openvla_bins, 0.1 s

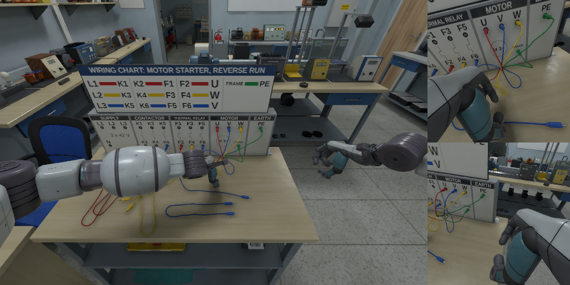R 391 99 687, -42 70 58, 8 -61 79, 12, tips 24 35 133, 26 81 135, 8 54 93. L 11 164 810, 33 75 58, 14 56 -81, 12, tips 24 -35 134, 26 -81 135, 9 -54 93. Base. Head 0 38. Camera 1520, 0 -79 -62

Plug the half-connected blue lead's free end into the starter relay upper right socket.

128 128 128 128 128 128 27 128 128 128 128 128 128 128 128 128 147 135 127 132 143 140 27 128 128 128 128 128 128 128 128 128 128 128 128 128 128
